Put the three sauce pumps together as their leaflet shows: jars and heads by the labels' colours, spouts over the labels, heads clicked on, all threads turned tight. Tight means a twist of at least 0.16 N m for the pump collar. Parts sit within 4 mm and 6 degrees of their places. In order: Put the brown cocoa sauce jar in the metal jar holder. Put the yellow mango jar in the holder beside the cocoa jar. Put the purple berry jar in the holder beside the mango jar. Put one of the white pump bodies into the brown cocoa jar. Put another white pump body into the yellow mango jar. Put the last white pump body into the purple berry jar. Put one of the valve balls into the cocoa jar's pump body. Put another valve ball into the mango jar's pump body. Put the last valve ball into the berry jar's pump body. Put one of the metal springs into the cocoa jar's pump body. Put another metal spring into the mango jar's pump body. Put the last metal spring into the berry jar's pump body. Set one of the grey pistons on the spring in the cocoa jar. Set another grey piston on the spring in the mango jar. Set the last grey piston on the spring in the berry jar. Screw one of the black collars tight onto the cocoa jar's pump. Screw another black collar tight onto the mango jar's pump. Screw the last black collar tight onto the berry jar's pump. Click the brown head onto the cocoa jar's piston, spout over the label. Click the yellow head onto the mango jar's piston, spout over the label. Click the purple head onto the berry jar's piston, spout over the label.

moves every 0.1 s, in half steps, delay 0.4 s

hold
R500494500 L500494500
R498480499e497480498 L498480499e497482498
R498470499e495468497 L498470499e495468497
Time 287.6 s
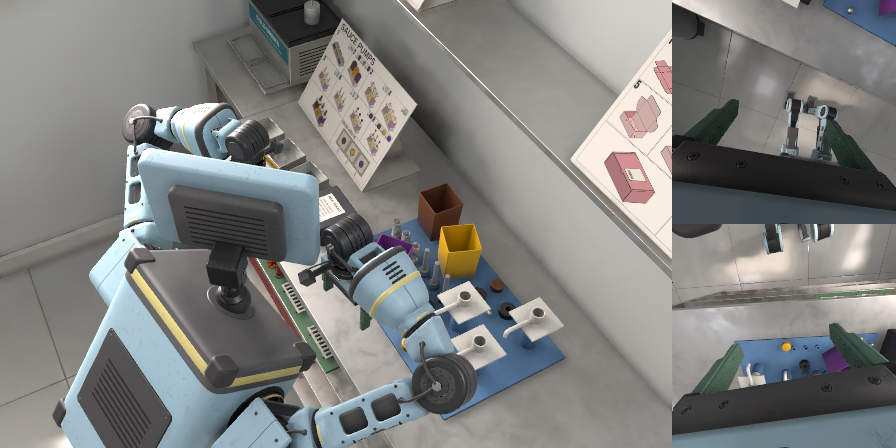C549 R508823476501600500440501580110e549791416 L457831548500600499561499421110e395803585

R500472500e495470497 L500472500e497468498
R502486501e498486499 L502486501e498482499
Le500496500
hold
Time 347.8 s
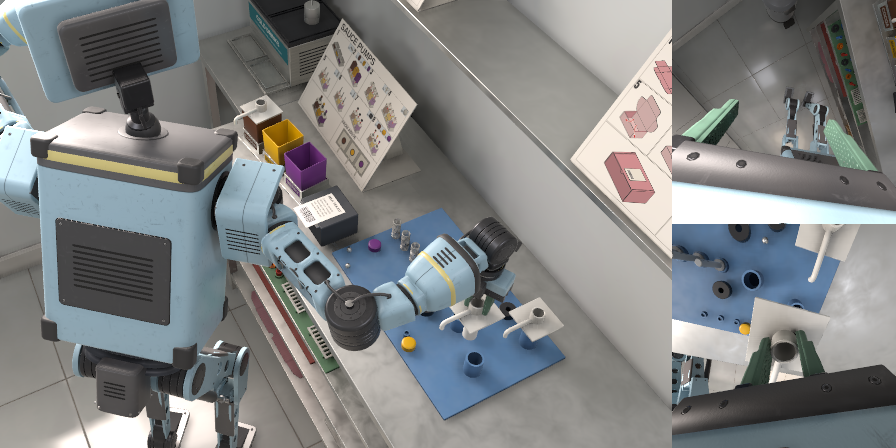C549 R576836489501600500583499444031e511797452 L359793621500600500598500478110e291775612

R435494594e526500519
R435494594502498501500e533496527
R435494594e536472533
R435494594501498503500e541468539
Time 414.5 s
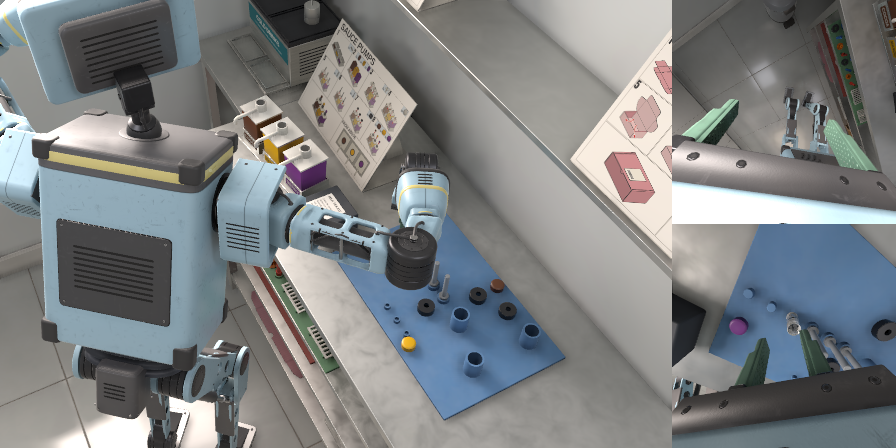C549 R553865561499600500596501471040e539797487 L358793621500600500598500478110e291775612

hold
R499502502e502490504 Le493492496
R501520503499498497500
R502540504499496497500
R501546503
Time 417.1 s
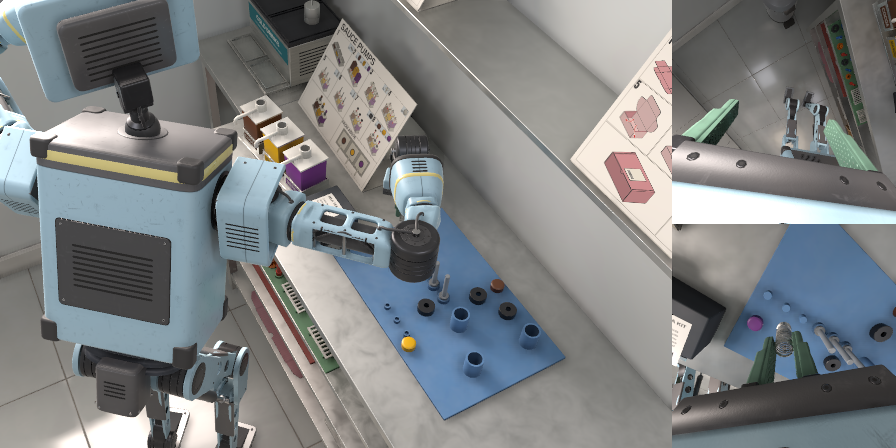C549 R544854569501600500597499475022e541796491 L358793621500600500598500478110e291774612

R424468572
R423470573
R423470573
R424470572e487490607
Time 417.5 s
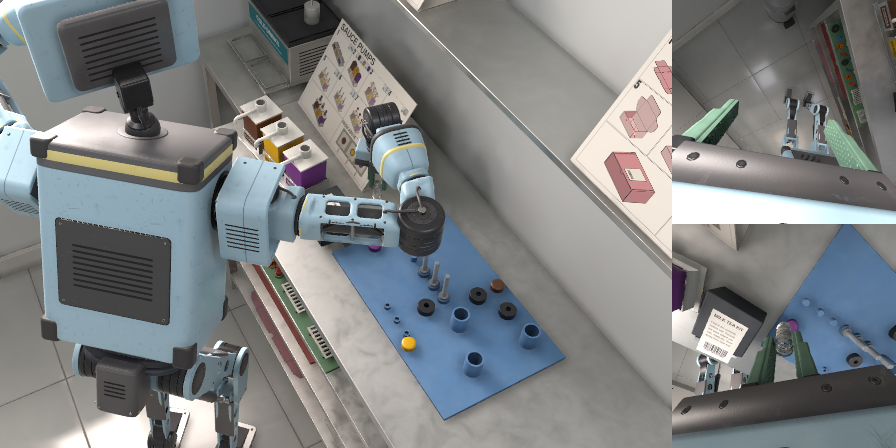C549 R528845584501600500597499474022e545797508 L358793621500600500598500478110e291774612

R424470572502502501500
R421472572
R422476571
R426486568
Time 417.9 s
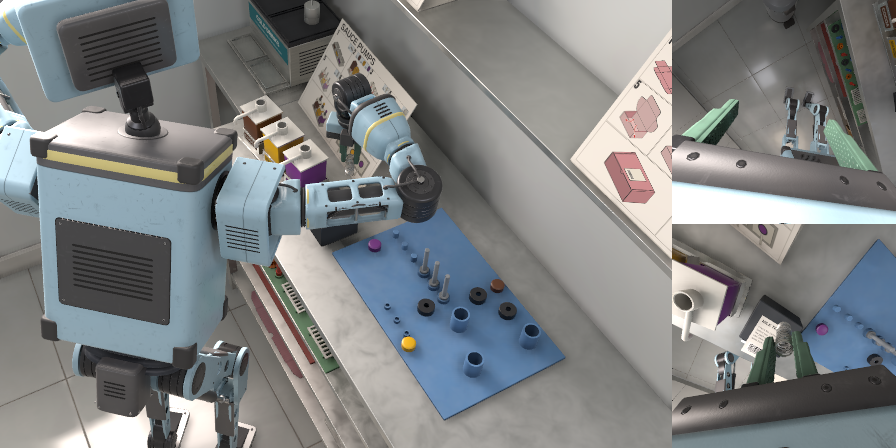C549 R510838600501600499597499474022e546797531 L358793621500600500598500478110e291774612

R432500563
R452516543
R475526524
R492520509
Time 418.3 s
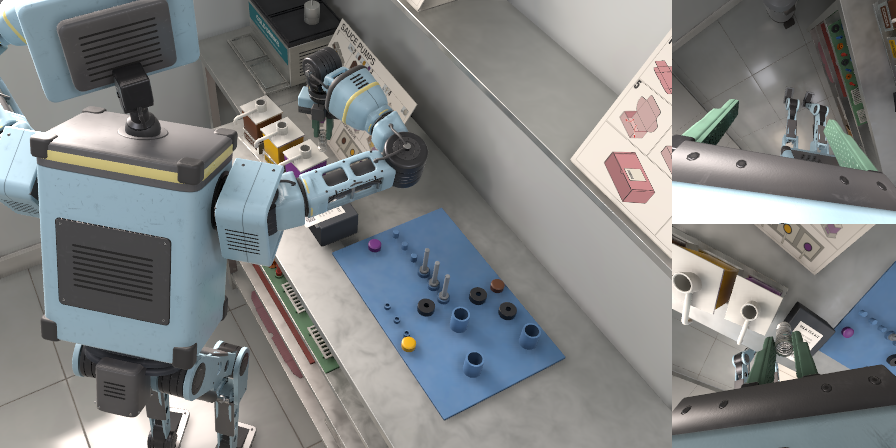C549 R493832615500600500596500473022e539795554 L358793621500600500598500478110e291774612

hold
R500500500
hold
R500502500500500500506
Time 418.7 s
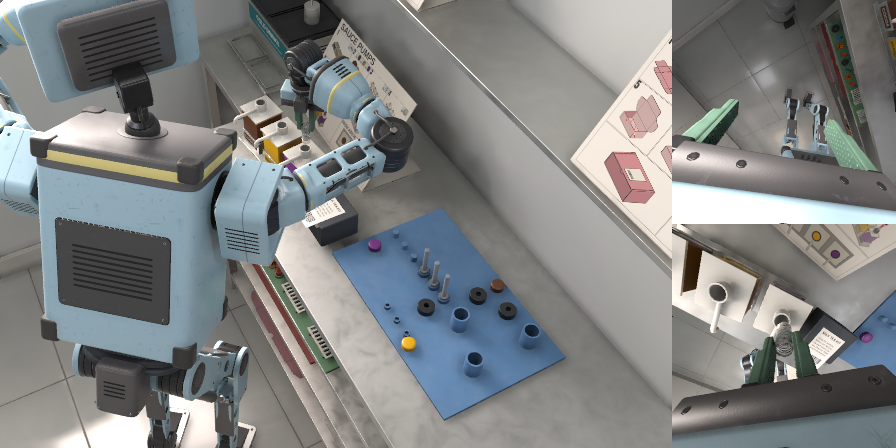C549 R484836624500600500596500473022e533796566 L358793621500600500598500478110e291774612

R499512502499500502500e500498500
R496522502
R496526502
R499530502
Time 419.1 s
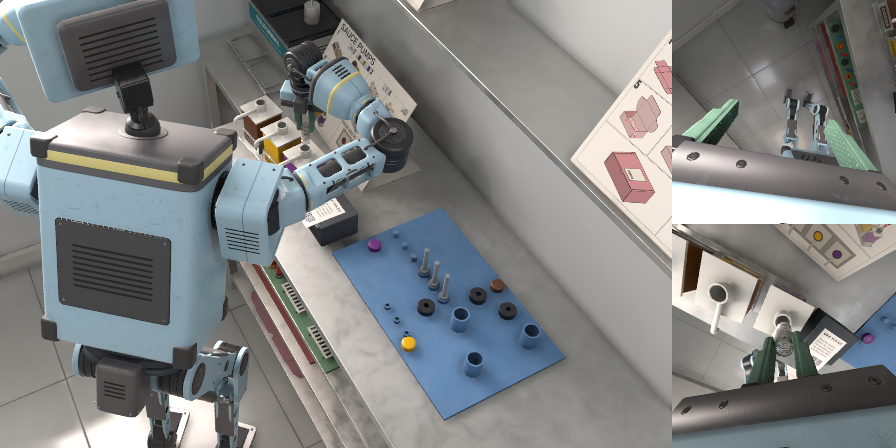C549 R484836624500600500596500473022e532796566 L358793621500600500598500478110e291774612

R500534500
R500540500
R500544500
R498542499
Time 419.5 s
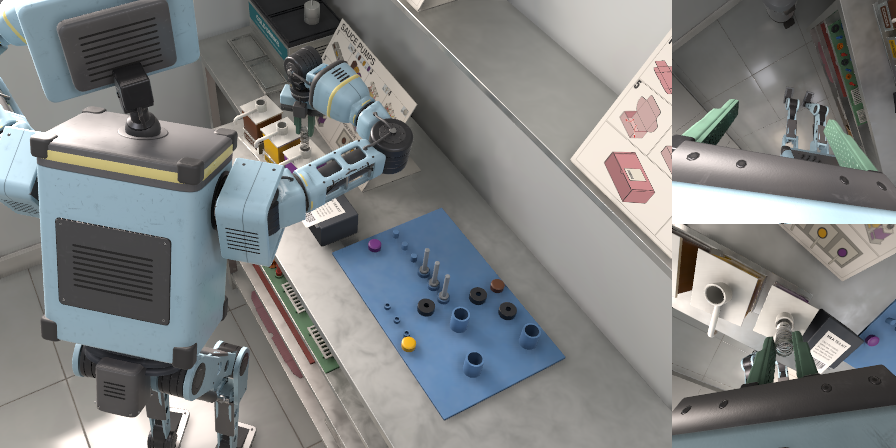C549 R484841624500600499596500473022e532797567 L358793621500600500598500478110e291774612

R499526497
R500508500
hold
R500500500
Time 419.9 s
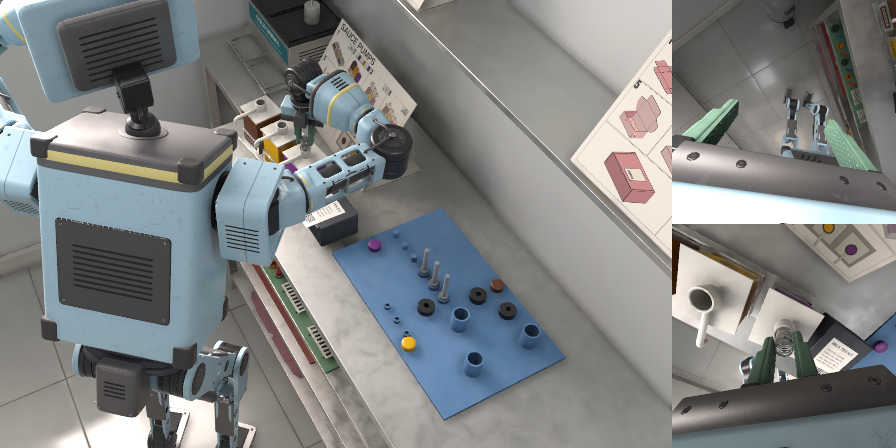C549 R484850624500600499596500473022e533801566 L358793621500600500598500478110e291774612

R500500500498500499512
hold
R500500500
hold
hold
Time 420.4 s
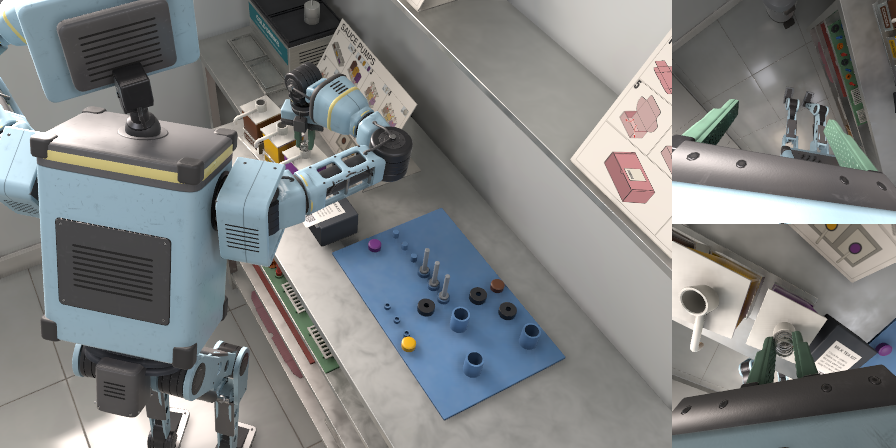C549 R483852624500600500596500473022e533802566 L358793621500600500598500478110e291774612

hold
R505474496
R512450489
R529444471
R548454450
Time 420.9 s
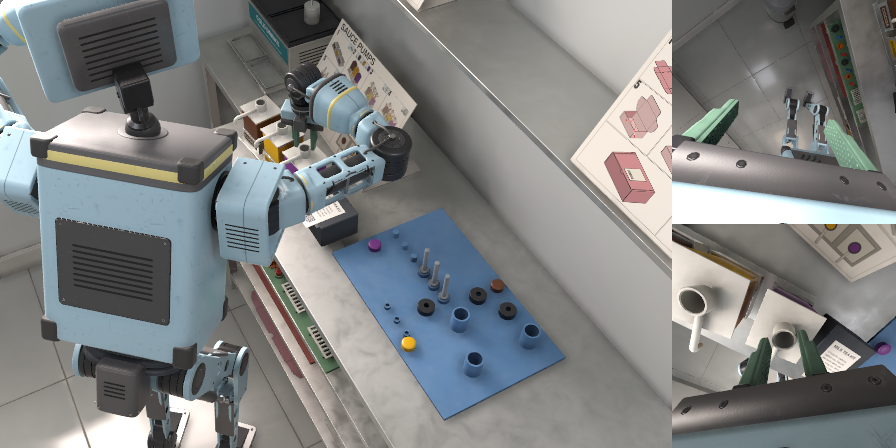C549 R484852624500600499596500473034e532802566 L358793621500600500598500478110e291774612

R565470435
R575486427
R578500422
R576506421500500500497
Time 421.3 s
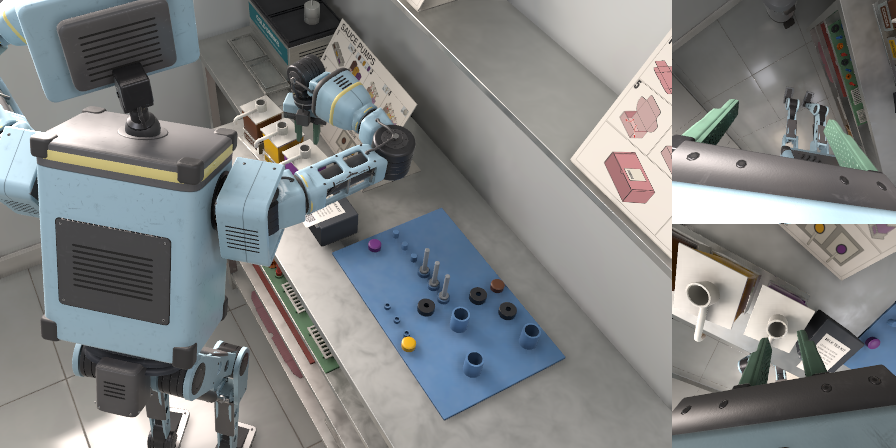C549 R487844621500600499596500473034e535799563 L358793621500600500598500478110e291774612

R575512423
R575516423
R578516422
R578514422
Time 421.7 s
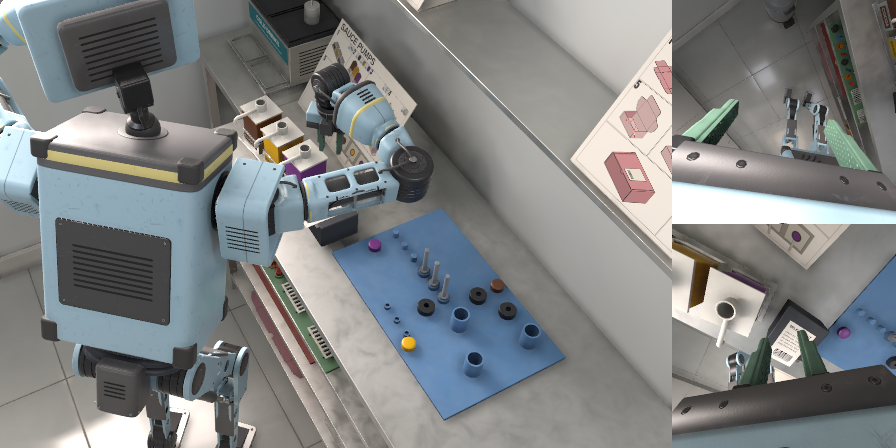C549 R502840606500600499596500473034e543798543 L359793621500600500598500478110e291774612

R575514423
R575516423
R577516424e478498406
R578518422e473502415
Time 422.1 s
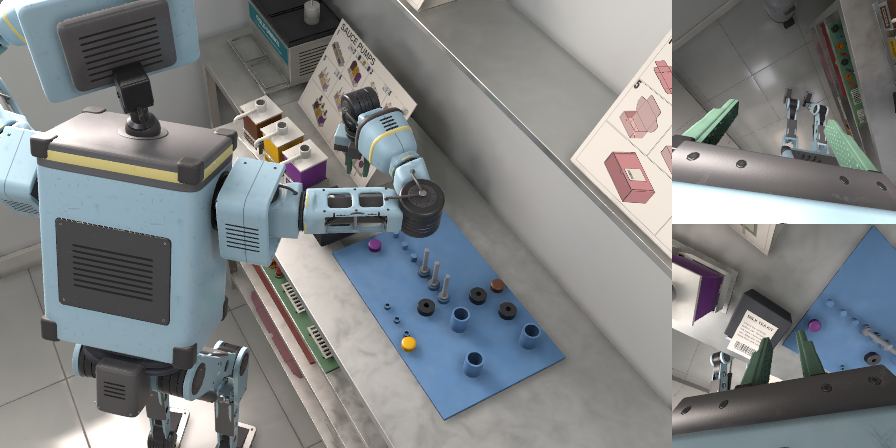C549 R519843589500600500596500473031e546798518 L358793621500600500598500478110e291774612

R577520424e470496422
R574524424e469488434
R570532427e472494445
R565538435500500500500e477498458
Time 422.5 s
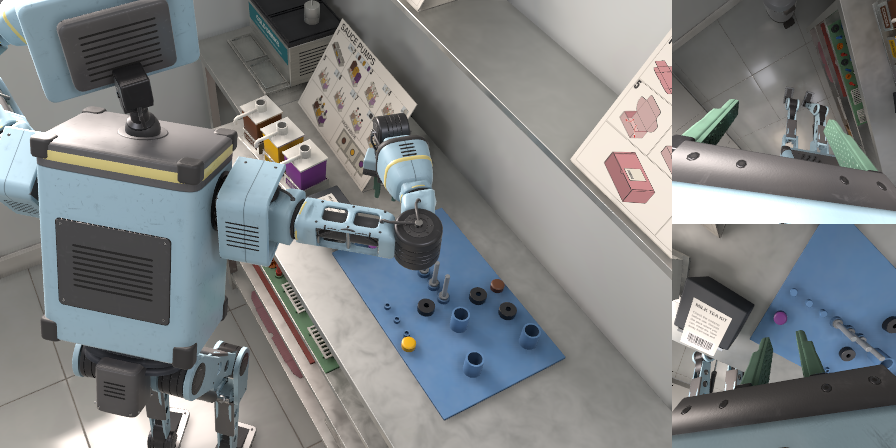C549 R536846572500600500596500473031e543796496 L358793621500600500598500478110e291774612

R545544453
R525542473
R509524489
R502508497
